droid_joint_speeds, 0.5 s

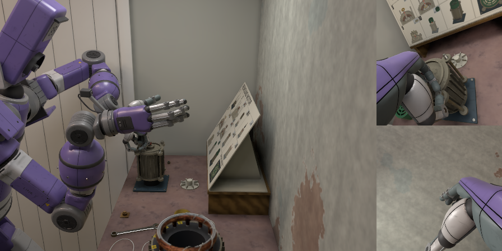R joints 60 -3 15 136 8 -70 79, 545 -237 489, 83 53 18, 52 -85 10, 96, tips 15 -12 123, 21 106 124, 4 106 125, -13 107 122. L joints 137 53 -124 137 52 -80 112, 431 192 162, -1 -1 -100, -93 -37 1, 1, tips 18 -34 106, 18 -57 108, 7 -43 68, -10 -40 60. Torso joints 449. Base. Camera 525 -1099 747, 7 93 -35, 100 -8 0

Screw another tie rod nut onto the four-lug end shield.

[0.00, 0.00, 0.00, 0.00, 0.00, 0.00, 0.00, 0.00, 0.000, 0.000, 0.000, 0.000, 0.000, 0.000, 0.000, 0.000, 0.000, 0.000, 0.000, 0.000, 0.14, 0.51, -0.16, -0.25, 0.57, 1.24, -2.46, 1.00, 0.000, 0.000, 0.000, 0.000, 0.000, 0.000, 0.000, -0.002, -0.007, 0.000, -0.002, -0.003, 0.001, 0.000, 0.000, 0.000]
